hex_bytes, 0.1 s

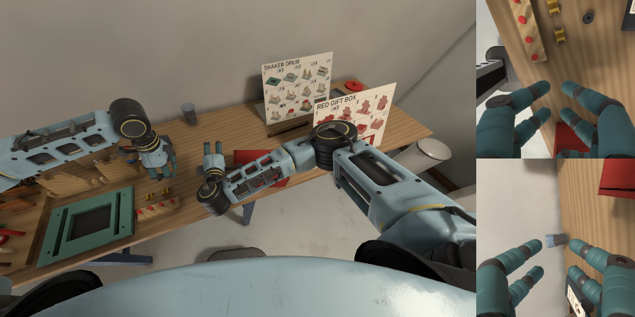R -85 455 341, -12 34 93, 4 94 -34, 30, tips 18 -23 131, 19 23 131, -19 23 131, -19 -23 131. L -230 455 257, 0 100 0, -9 0 100, 12, tips 19 14 131, 19 -14 131, -19 -13 131, -19 13 131. Base. Head -5 56. Camera 651, 0 83 56, 100 0 0

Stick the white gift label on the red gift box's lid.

800800800800800800BB6800800800800800800800800800800800800800800800800800800E528008008008008008008008008008008008007E59577EA800800
